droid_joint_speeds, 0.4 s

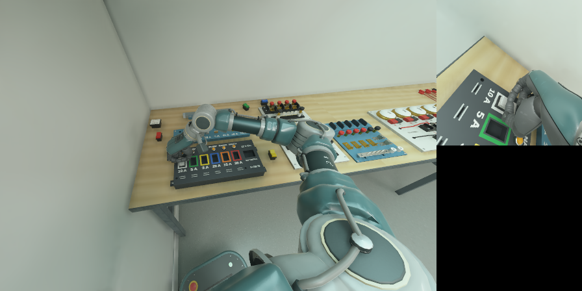R joints 65 48 -70 109 87 -60 -20, 483 -37 40, 1 3 -100, 26 96 3, 0, tips 18 40 104, 20 51 104, 6 43 68, -10 41 61, -21 40 55. Torso joints 598. Base. Camera 120 -35 517, 60 -27 -75, -41 -91 0

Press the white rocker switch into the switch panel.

[0.08, 0.01, 0.05, 0.04, 0.06, -0.09, 0.05, 0.90, -0.005, -0.056, 0.015, -0.010, 0.061, 0.013, 0.000, 0.001, 0.013, 0.000, 0.000, 0.006, 0.000, -0.003, 0.010, 0.000, 0.000, 0.000, 0.000]
